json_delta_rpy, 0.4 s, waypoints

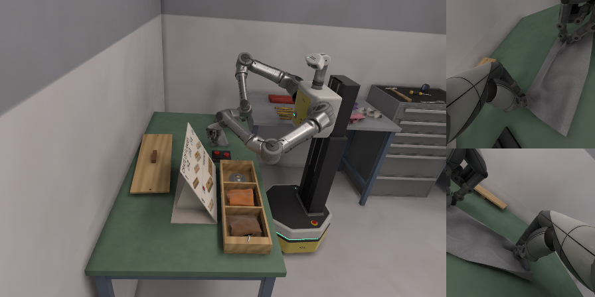R 633 -128 34, 50 -1 -87, 87 -1 50, 0, tips 18 44 134, 18 57 135, 7 49 68, -11 46 60. L 664 58 30, 0 0 -100, -85 53 0, 0, tips 17 -44 135, 18 -57 136, 7 -48 68, -11 -47 60. Base. Camera 828 1554 866, -13 -85 -51, -99 11 7

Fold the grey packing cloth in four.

{"right": {"position": {"x": -4.0, "y": 0.4, "z": -5.0}, "rotation": {"roll": -0.4, "pitch": 2.2, "yaw": 0.0}, "thumb": {"thumb_x": 3.0, "thumb_y": 26.9, "thumb_z": -12.9}, "index": {"index_x": 4.8, "index_y": -25.1, "index_z": -12.4}, "ring": {"ring_x": 0.0, "ring_y": 0.0, "ring_z": -0.1}}, "left": {"position": {"x": -0.1, "y": 0.1, "z": 0.2}, "thumb": {"thumb_x": 3.7, "thumb_y": -30.3, "thumb_z": -13.5}, "index": {"index_x": 5.2, "index_y": 31.3, "index_z": -15.8}, "middle": {"middle_x": 0.0, "middle_y": 0.2, "middle_z": -0.2}}, "base": {"forward": 0.2, "left": 0.0, "turn_left": 0.0}}
